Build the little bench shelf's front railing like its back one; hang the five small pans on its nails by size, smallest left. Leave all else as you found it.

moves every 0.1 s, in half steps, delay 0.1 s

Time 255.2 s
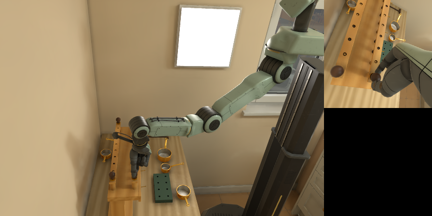C531 R478698446487590458523544587009t516536648i521576650m508554576r487552568e559643479

R507502493500570498500
R505502493500558498500
R503500494500542498500t513533487i506467486
R501500496500524498500
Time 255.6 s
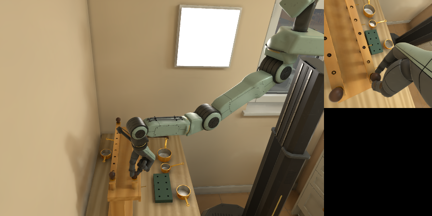C531 R479698445466589470566545560009t515536647i521576650m508554576r487552568e557639478

Rt516533487
hold
hold
Rt513526491i503471488
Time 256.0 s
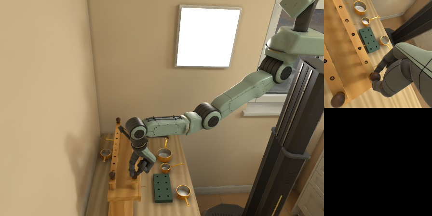C531 R479698445464590474572545553008t516537647i523576651m508554576r487552568e557638477

R500500500502504500500t505510498i500489497
R500500500t499500500i499500500
Rt499499500i498501500
Ri499500500
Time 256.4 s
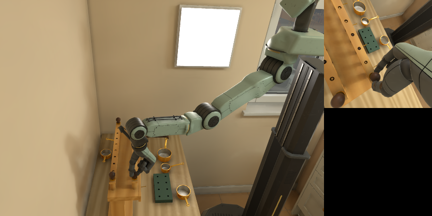C531 R479698445464590475572544553011t515536648i524578651m508554576r487552568e557638477

Rt501500500i499500500
Rt501498500i499502500
Rt502494500i499505499m500499503r500499503
Rt504494501i498505499m500499507r500498507
Rt503497501i498503499m500500507r500497508
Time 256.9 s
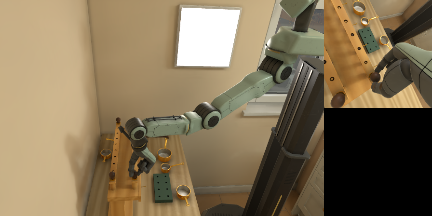C531 R479698445464590475573544553015t516532648i523580651m508553577r487551568e557638477

Ri498500500m500500507r500498507
R500498500t501501500m500500507r500499505
Rm500499504
Rm500500503r500500502
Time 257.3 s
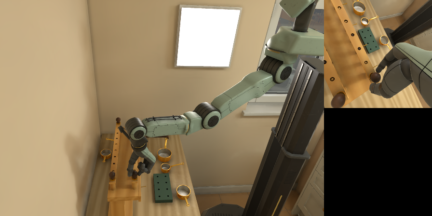C531 R479698445464590475573544552019t519529649i520583650m508552586r487548578e556637477

hold
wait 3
R500502500
hold
hold
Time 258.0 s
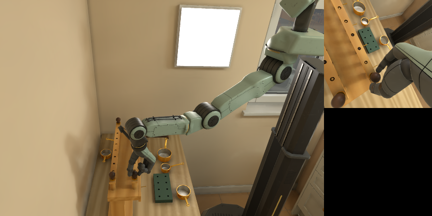C531 R479698445464590475573544553019t519530648i520583650m508552589r487548580e556637477

hold
R500482500
R500464500
R494454501498498502500
